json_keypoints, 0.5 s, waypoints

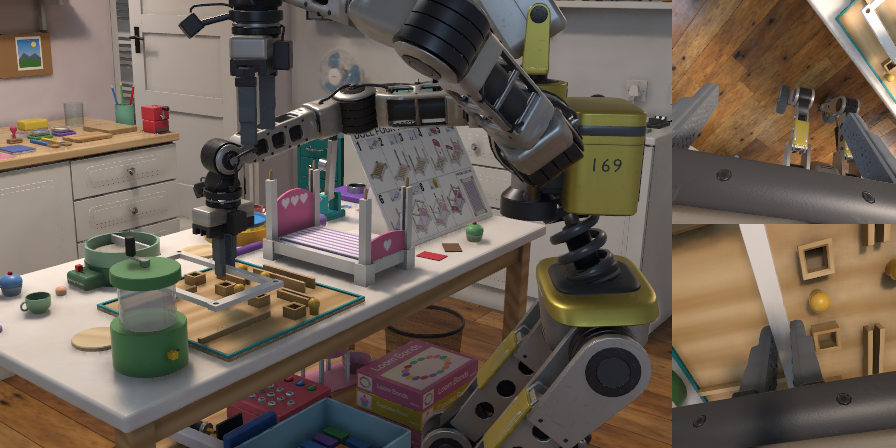R 569 -66 80, 1 0 -100, -55 -84 0, 13. L 427 283 400, 0 0 -100, 0 -100 0, 110. Base. Camera 199 1369 580, 11 -96 -27, -99 -11 0
{"right": {"points": [568.2, -65.2, 199.8, 578.5, -51.9, 79.8, 560.3, -79.5, 79.8]}, "left": {"points": [426.9, 282.6, 520.1, 426.9, 217.5, 400.1, 426.9, 347.5, 400.0]}, "base": [0.0, 0.0, 0.000]}

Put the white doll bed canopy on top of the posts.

{"right": {"points": [560.8, -78.3, 336.1, 567.2, -70.3, 216.1, 556.1, -87.2, 216.1]}, "left": {"points": [426.8, 282.7, 520.1, 426.8, 217.7, 400.1, 426.8, 347.7, 400.0]}, "base": [-0.1, 0.0, 0.000]}
